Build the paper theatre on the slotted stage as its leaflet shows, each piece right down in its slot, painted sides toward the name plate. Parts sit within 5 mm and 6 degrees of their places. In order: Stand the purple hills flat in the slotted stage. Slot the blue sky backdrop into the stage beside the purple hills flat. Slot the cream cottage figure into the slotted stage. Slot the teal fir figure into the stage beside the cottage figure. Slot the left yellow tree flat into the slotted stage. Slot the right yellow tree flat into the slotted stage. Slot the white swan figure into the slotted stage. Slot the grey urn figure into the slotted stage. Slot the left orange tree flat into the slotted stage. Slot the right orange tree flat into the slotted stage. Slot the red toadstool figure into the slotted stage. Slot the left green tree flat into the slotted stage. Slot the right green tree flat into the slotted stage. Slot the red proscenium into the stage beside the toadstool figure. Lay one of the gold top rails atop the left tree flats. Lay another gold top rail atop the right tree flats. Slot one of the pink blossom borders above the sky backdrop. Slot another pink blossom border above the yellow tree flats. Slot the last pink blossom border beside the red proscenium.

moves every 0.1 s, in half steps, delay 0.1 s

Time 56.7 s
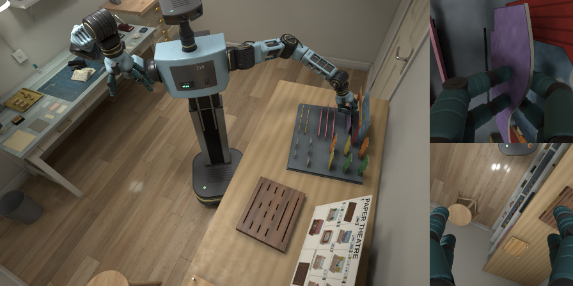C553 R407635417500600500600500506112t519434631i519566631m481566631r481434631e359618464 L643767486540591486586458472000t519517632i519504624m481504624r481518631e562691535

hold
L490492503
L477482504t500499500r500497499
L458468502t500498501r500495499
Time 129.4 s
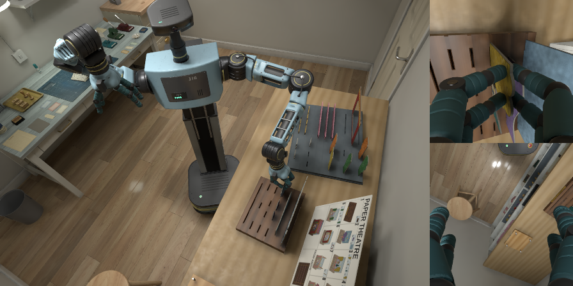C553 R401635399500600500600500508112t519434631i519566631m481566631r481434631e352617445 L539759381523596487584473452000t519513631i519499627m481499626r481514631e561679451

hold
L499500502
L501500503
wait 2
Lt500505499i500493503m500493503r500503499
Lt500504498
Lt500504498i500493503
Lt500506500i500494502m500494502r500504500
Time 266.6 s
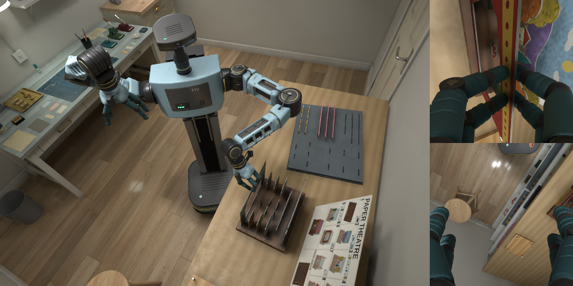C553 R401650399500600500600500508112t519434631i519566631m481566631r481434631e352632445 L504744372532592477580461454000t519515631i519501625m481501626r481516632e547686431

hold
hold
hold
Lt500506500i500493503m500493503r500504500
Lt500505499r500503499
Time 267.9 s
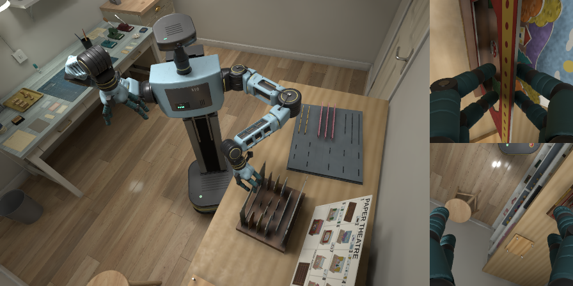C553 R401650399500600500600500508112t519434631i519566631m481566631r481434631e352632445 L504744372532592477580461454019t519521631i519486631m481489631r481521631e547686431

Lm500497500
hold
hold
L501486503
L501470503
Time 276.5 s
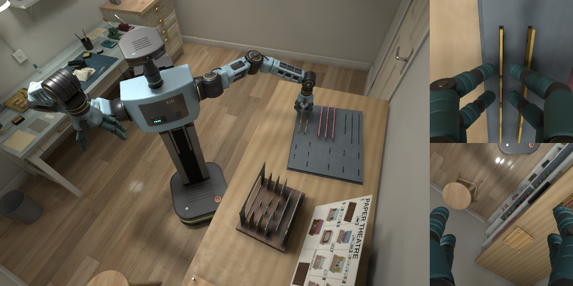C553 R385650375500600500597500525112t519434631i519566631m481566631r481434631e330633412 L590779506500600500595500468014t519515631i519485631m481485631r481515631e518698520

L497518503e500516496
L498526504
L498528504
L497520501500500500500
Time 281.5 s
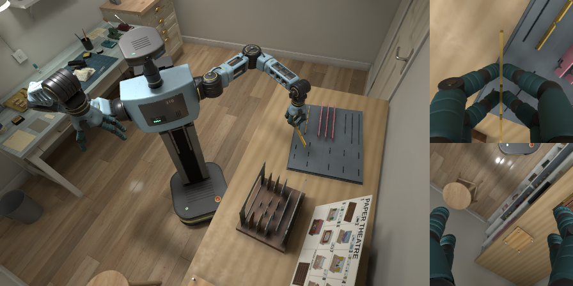C553 R385650375500600500597500525112t519434631i519566631m481566631r481434631e330632412 L565751460501600500598499519000t519506631i519493631m481493630r481507631e518690521

L439428389499452502500e544500445
L437428388499452502500
L437430388499452502500
L437432388497454501500
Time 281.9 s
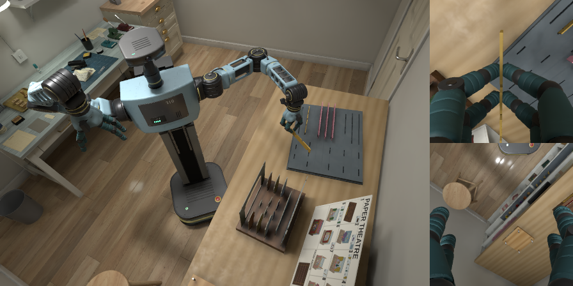C553 R386650375500600500597500525112t519434631i519566631m481566631r481434631e330632412 L556740442500600500589500545000t519506631i519493631m481493630r481507631e525690512

L438436386497454501500
L436442386497456501500
L437448384499458502500
L436458381499460502500
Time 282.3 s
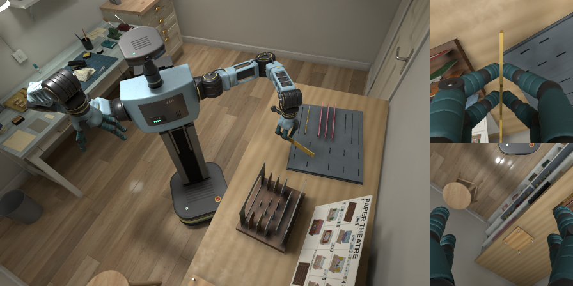C553 R385650375500600500597500525112t519434631i519566631m481566631r481434631e329632412 L546729423500600500574500567000t519506631i519493631m481493630r481507631e533688497

L434470380499464502500
L435490383498468499500
L441508394498472499500
L452526416498478499500
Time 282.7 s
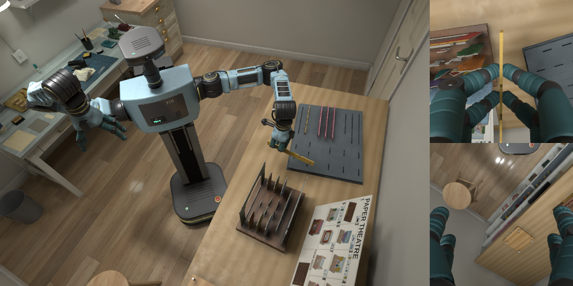C553 R385650375500600500597500525112t519434631i519566631m481566631r481434631e329632412 L536724403499600500559500581000t519506631i519493631m481493630r481507631e537685478

L466538439497484501500
L479540466
L491534485498494499500
Lt500487493i500522487
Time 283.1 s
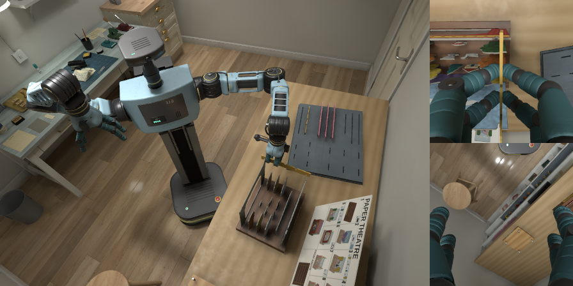C553 R385650375500600500597500525112t519434631i519566631m481566631r481434631e329632412 L529729391499600500550500587000t519506631i519493631m481493630r481507631e537686467

L497510501
L497502501
hold
hold
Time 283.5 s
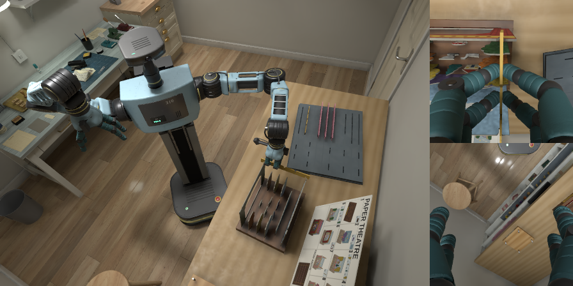C553 R385650375500600500597500525112t519434631i519566631m481566631r481434631e329632412 L529732391500600500548501587000t519506630i519493631m481493630r481507631e537686466

hold
L495502502496502498500
L493508501494502498500
L493514501
L495518502495500496500
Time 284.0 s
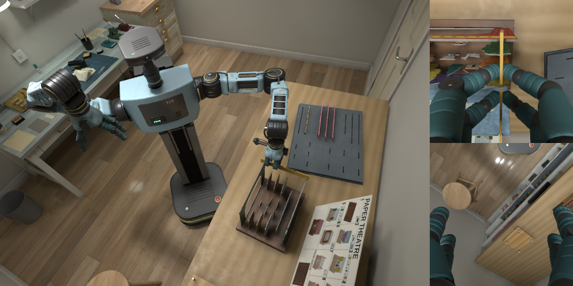C553 R385650375500600500597500525112t519434631i519566631m481566631r481434631e329632412 L529732390500600498549501587000t519506630i519493631m481493630r481507631e537686467

L497520503496500494500
L497522503496500494500
L495522502498500495500
L497520503
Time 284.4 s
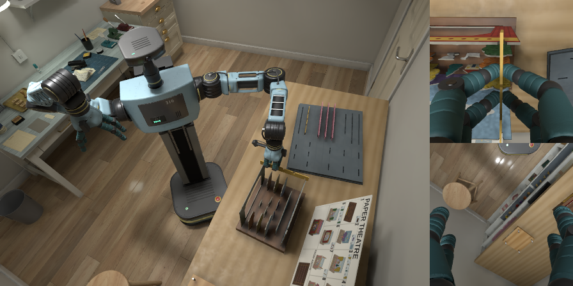C553 R385650375500600500597500525112t519434631i519566631m481566631r481434631e329632412 L528736390503600496549502587000t519506630i519493631m481493630r481507631e537687468

L499514502
L502508501
L503502499
L503500497
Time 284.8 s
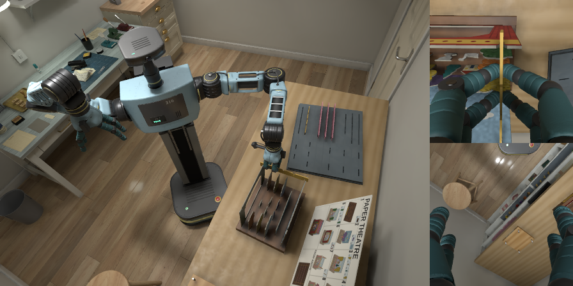C553 R385650375500600500597500525112t519434631i519566631m481566631r481434631e329632412 L529739390504600496549502587000t519507630i519493631m481493630r481507631e538688469

L503502499501500503500
L503502499502500505500
L502504501502500505500
L500504500502500505500
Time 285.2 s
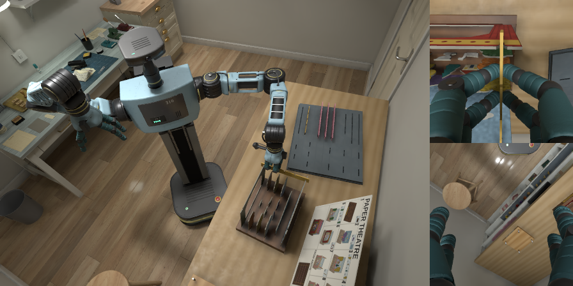C553 R385650375500600500597500525112t519434631i519566631m481566631r481434631e329632412 L529739390503600496549502587000t519506630i519493631m481493630r481507631e537688468

L497504501502500505500
L495504502
L494506504501500503500
L491506505
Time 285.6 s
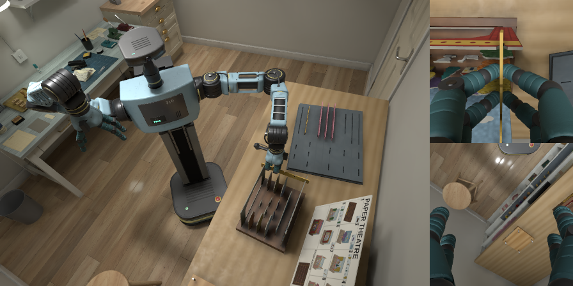C553 R385650375500600500597500525112t519434631i519566631m481566631r481434631e329632412 L529740390500600498549502587000t519506630i519493631m481493630r481507631e537688467

hold
hold
hold
hold
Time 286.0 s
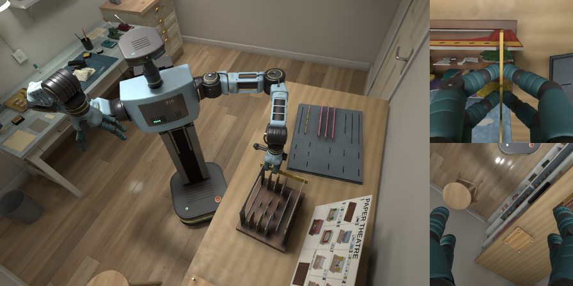C553 R385650375500600500597500525112t519434631i519566631m481566631r481434631e329632412 L529741390499600498549502587000t519506630i519493631m481493630r481507631e537688468

hold
Lt500491496i500517491m500516492r500484492
Lt500497499i500506498m500505498r500494498
Lt500501500i500499500m500499500r500501500
Lt500503500i500497500m500497500r500503500
Lt500505500i500495500m500495500r500505500
Lt500507500i500493500m500493500r500507500
Li500494500
Lt500503500m500497500
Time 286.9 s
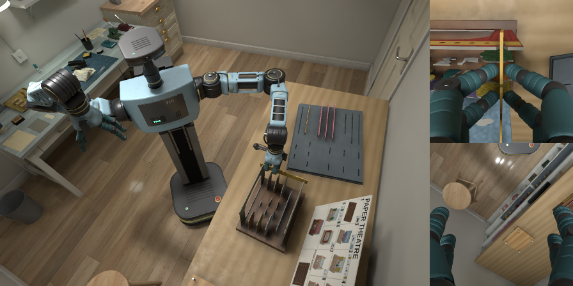C553 R385650375500600500597500525112t519434631i519566631m481566631r481434631e329632412 L529741390499600498549502587008t519512631i519488631m481488631r481512631e537688468

Li500499500m500499500
hold
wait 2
L499486502
L498472504
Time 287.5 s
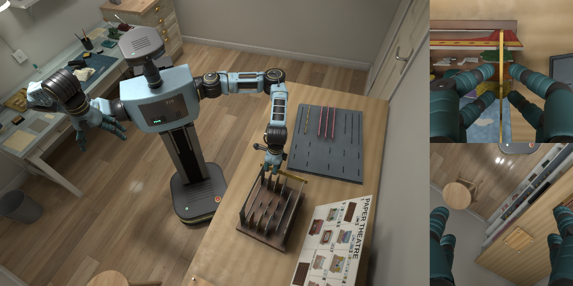C553 R385650375500600500597500525112t519434631i519566631m481566631r481434631e329632412 L529741390499600498549502587014t519515631i519485631m481485631r481516631e537688468

L501452509500502500500
L506442517500506500500
L518442540500512500500
L534454566502516501500
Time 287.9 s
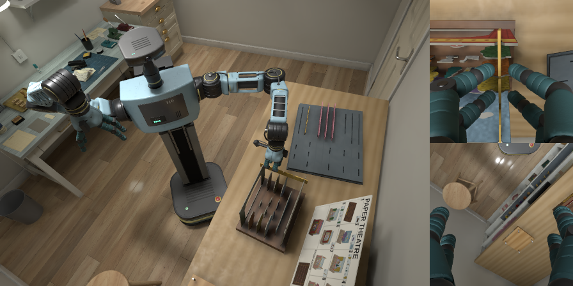C553 R385650375500600500597500525112t519434631i519566631m481566631r481434631e329632412 L529735391499600498550503587014t519515631i519485631m481485631r481516631e538687469

L549474593502522501500
L559490610501528498500
L563506621501532498500e485506611
L564516623503536499500e477510609
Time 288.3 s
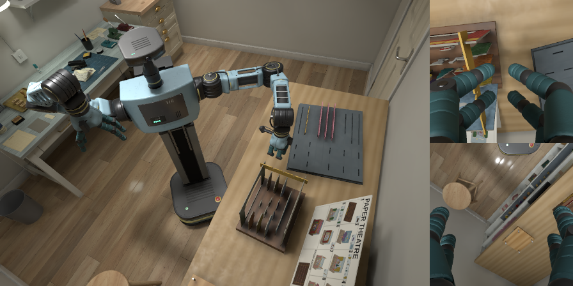C553 R385650375500600500597500525112t519434631i519566631m481566631r481434631e329632412 L536730404499600498559503580014t519515631i519485631m481485631r481516631e537686481

L564526623503538499500e471512605
Re504502500 L564534623503542499500e464512600
L566542620503544499500e462508593
Re500498500 L565548617501544498500e459508580
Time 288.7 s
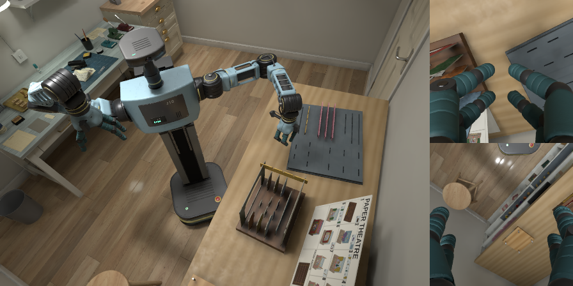C553 R385650375500600500597500525112t519434631i519566631m481566631r481434631e330633412 L547733423499600498575502566014t519515631i519485631m481485631r481516631e533688499

L566552615501546498500e459504570
L566554613501546498500e461504560
L568554614503548499500e464502550
L568554614502548496500e464504546
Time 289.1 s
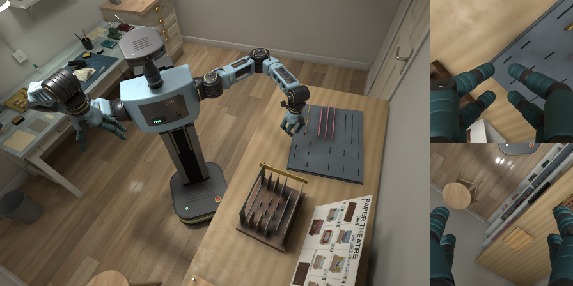C553 R385650375500600500597500525112t519434631i519566631m481566631r481434631e330632412 L559742442499600498589502545014t519515631i519485631m481485631r481516631e526689512

L566552613502548496500e470504537
L566552613502546496500e475502529
L566554613501546498500e480502522
L566554613501544498500e488504513
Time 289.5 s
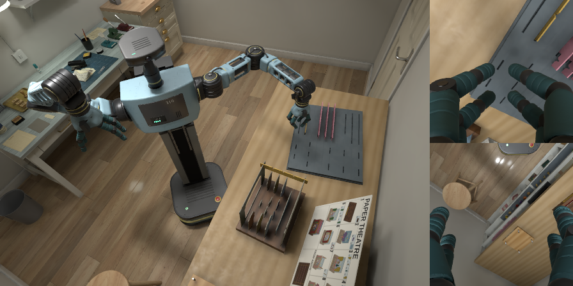C553 R385650375500600500597500525112t519434631i519566631m481566631r481434631e330632412 L570751460499600499598501519014t519515631i519485631m481485631r481516631e521690518

L567556611502544496500e493508508
L567556611502542496500e497512501
L568558610502540496500e508516490
L566558609502536496500e513518484
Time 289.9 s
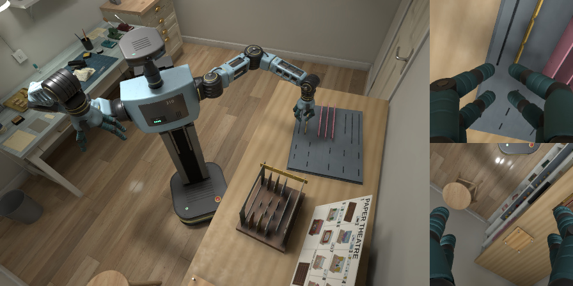C553 R385650375500600500597500525112t519434631i519566631m481566631r481434631e330633412 L582760478499600499600501494014t519515631i519485631m481485631r481516631e519691520

L562558603502532496500e518524477
L558558597502528496500e524526469
L548554578502522496500
L538548561502516496500
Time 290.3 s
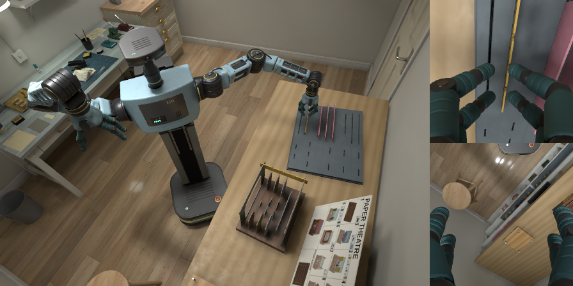C553 R385650375500600500597500525112t519434631i519566631m481566631r481434631e330633412 L592770495499600499597501475014t519515631i519485631m481485631r481516631e522695516

L525538540502510496500
L515526521
L507514509
hold
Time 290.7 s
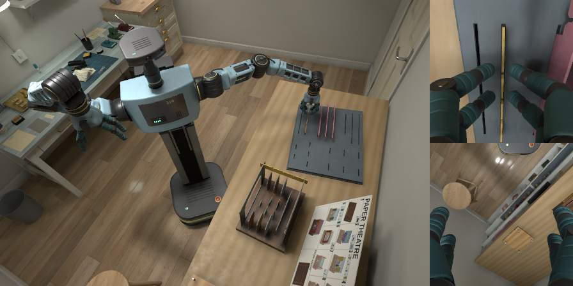C553 R385650375500600500597500525112t519434631i519566631m481566631r481434631e330633412 L597778503499600500595501468014t519515631i519485631m481485631r481516631e525698511

hold
hold
hold
L496510500
L496520500
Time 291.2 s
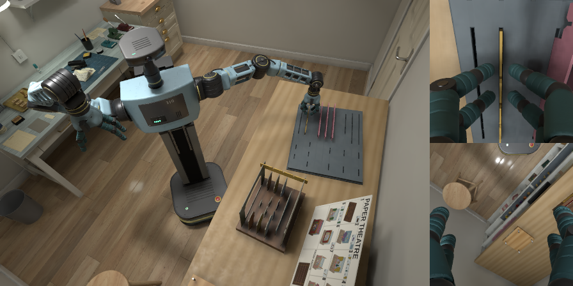C553 R385650375500600500597500525112t519434631i519566631m481566631r481434631e330633412 L598779504500600500595500468014t519515631i519485631m481485631r481516631e526698510

L496528498
L496528498
L496520498500502500500
hold
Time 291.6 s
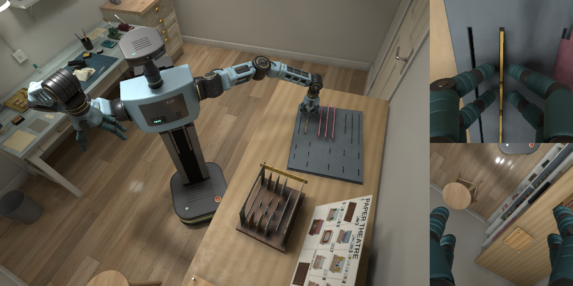C553 R385650375500600500597500525112t519434631i519566631m481566631r481434631e330633412 L598783503500600500595500468014t519515631i519485631m481485631r481516631e526700509

L497502501
hold
hold
Lt500495500i500505500m500504500r500495500
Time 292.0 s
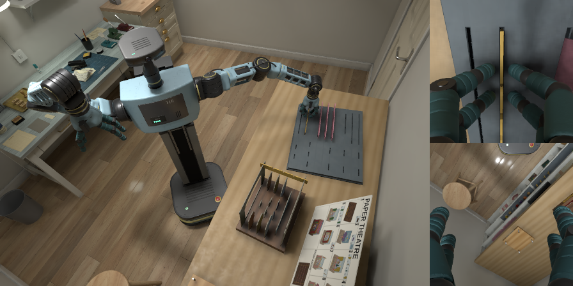C553 R385650375500600500597500525112t519434631i519566631m481566631r481434631e330633412 L597784504500600500595500467014t519515631i519485631m481485631r481516631e527700508

hold
Lm500504500r500495500
Lt500495500i500505500m500504500r500495500
Lt500495500i500505500m500504500r500495500
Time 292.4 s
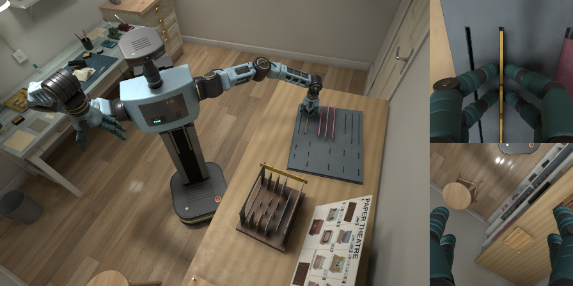C553 R385650375500600500597500525112t519434631i519566631m481566631r481434631e330632412 L598784503500600500595500467005t519510631i519489631m481489631r481512631e527700508

Lt500495500i500505500m500504500r500495500
Lt500501500i500501500m500505500r500495500
Lt500499499i500502499m500501499r500499499
Lt500493497i500510496m500509496r500491496
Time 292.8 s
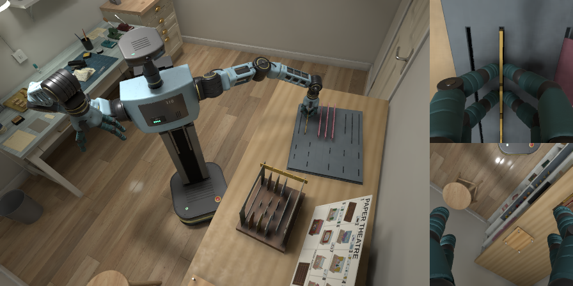C553 R385650375500600500597500525112t519434631i519566631m481566631r481434631e330632412 L597784503500600500594500467001t519508631i519491632m481492631r481508632e527700508

Lt500487494i500518491m500516491r500484491
Lt500484492i500522488m500521488r500478488
Lr500480489
Lt500486493
L497496501
L499490502
